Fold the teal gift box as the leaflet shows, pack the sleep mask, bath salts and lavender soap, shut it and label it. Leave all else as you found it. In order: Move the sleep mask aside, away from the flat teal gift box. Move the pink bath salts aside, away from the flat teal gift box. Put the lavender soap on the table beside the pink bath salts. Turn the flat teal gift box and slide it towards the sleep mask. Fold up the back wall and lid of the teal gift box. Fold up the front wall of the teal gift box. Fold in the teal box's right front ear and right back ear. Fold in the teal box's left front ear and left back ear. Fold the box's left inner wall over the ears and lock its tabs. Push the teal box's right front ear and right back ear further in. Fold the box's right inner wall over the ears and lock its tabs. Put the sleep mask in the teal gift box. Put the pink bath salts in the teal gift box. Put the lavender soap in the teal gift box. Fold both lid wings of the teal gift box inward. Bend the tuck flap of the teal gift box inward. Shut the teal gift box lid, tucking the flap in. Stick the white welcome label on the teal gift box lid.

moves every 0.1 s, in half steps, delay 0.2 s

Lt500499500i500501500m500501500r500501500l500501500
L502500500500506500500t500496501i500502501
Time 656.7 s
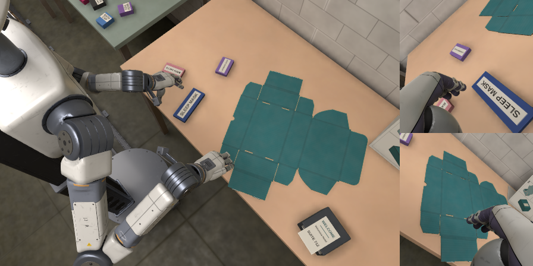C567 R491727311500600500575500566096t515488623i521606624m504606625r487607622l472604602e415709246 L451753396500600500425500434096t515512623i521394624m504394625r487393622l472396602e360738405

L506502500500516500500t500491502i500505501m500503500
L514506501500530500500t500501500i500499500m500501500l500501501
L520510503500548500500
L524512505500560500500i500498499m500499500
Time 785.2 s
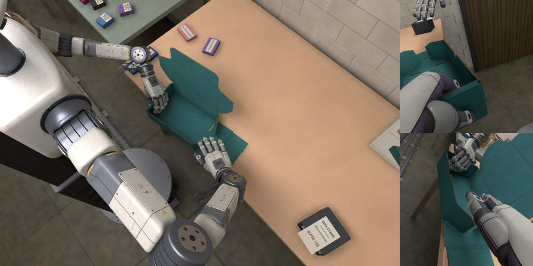C567 R492755321495599513463486592029t555604575i527643596m504653602r483644597l460622585e480649250 L429774392481588458431519570007t515450624i521427625m504429625r487431621l472428609e344726441

L494528502
hold
hold
hold
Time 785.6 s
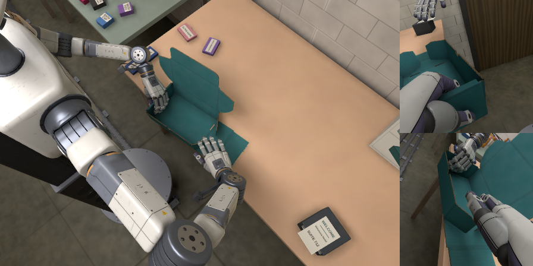C567 R492755321495599513463486592029t555604575i527643596m504653602r483644597l460622585e480649250 L429775392482589458431520570007t516450624i521427625m504429625r487431621l472428609e344726441

hold
hold
R504500504
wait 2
R504502502
hold
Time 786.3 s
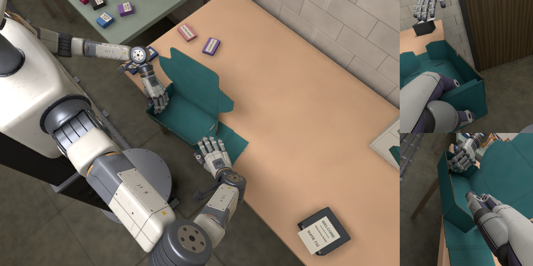C567 R493755321495599513463486592029t555604575i527643596m504653602r483644597l460622585e480649250 L429775392483589458431520570007t516450624i521427625m504429625r487431621l472428609e344726441

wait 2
L494528502
hold
L494530502
L494534502
L494536502
L492538502
L492540502
L492542502
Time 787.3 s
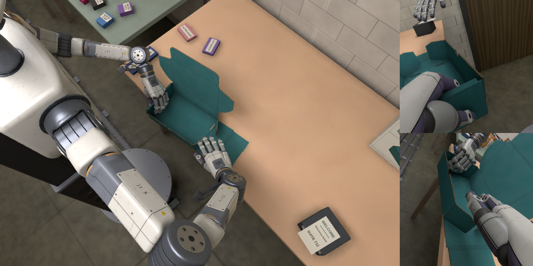C567 R492755321495599513463486592029t555604575i527643596m504653602r483644597l460622585e480649250 L429775392484589458431520570007t517450624i521427625m504429625r487431621l472428609e344726441

hold
hold
hold
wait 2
R506502504
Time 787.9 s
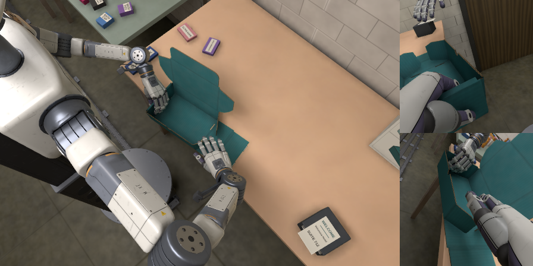C567 R493755321495599513463486592029t555604575i527643596m504653602r483644597l460622585e480649250 L429775393485590459432521570006t518449624i521427625m504429625r487431621l472428609e344726441

hold
R506504504
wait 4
L492542500
hold
L492544500
hold
L492546500
hold
L492548500
hold
hold
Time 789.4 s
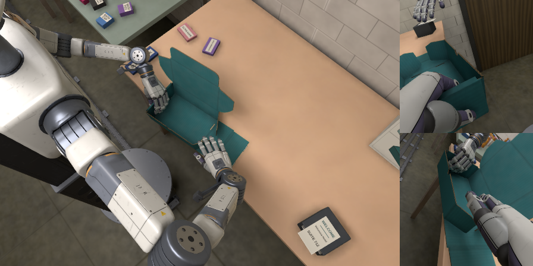C567 R492755321495599513463486592029t555604575i527643596m504653602r483644597l460622585e480649250 L430776393485590459432521570006t518449624i521427625m504429625r487431621l472428609e344726441

L492544500t498488495i500507499m500503500r500501500l501501500
L492540500t500476488i499514497m500506498r500503500l501502500
L492534500t502466479i499520495m500510497r500504499
L492528500t502466479r500504499l501502500
L492520500r500504499
L492512500
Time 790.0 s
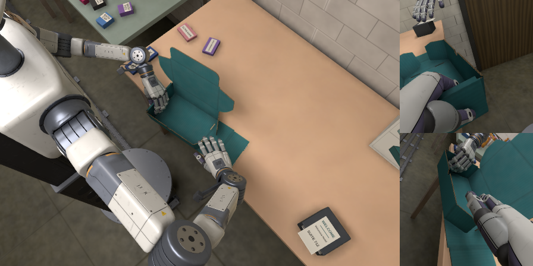C567 R493755321495599513463486592029t555604575i527643596m504653602r483644597l460622585e480649250 L429775393485590460432520570004t518448623i521427625m504430625r487433621l472429609e344726441

L492506500r501504499l500501500
L492500500
L492500500
L494500500492500508500
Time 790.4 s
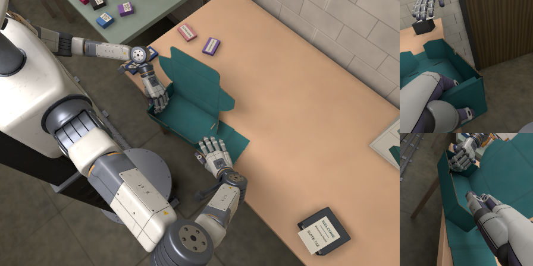C567 R493755321495599513464486592029t555604575i527643596m504653602r483644597l460622585e480649250 L429775393482589459431518570002t518446623i520427625m504430625r487434621l472430609e344726441

L496502502494504508500l501502500
L498504504496508506500
L498506506496512504500
L498506508496514504500i500520494l501499500
